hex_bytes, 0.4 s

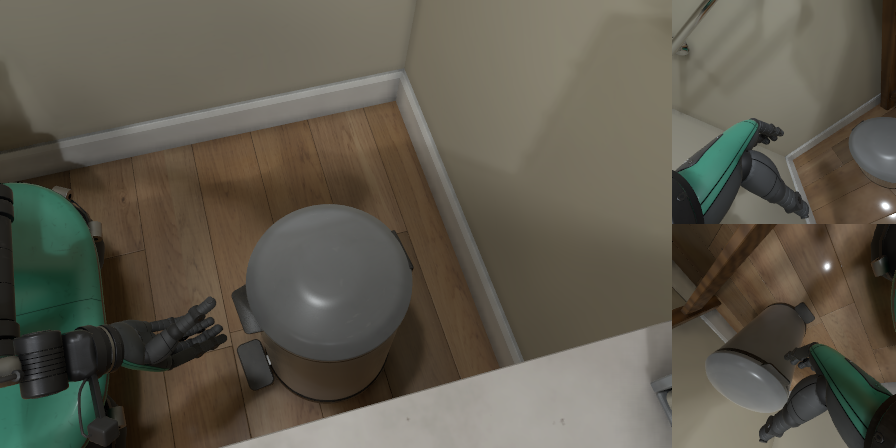R -152 812 244, 83 8 55, -4 100 -9, 96, tips 15 -12 123, 21 106 124, 4 106 125, -13 107 122, -28 104 102. L -87 445 529, 0 100 0, -96 0 -27, 96, tips 15 12 123, 21 -106 124, 4 -106 125, -13 -107 122, -28 -104 102. Camera 1211, 2 90 44, 100 -2 0

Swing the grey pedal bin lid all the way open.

8168D286B81287188A000800800800800800800800800800800800800800800800800800800800800800000800800800800800800800800800800800800800800800
